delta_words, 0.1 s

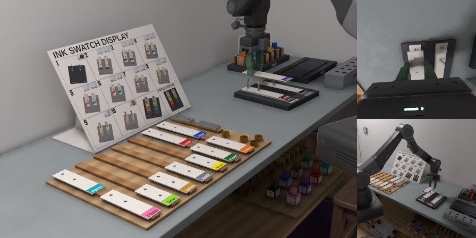R 239 473 1593, 0 100 0, 69 0 72, 39. Base. Camera 566, -2 37 93, 100 4 0

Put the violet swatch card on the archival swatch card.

R right 35 down 2 away 37 tipaway 0 close 39 B500500500
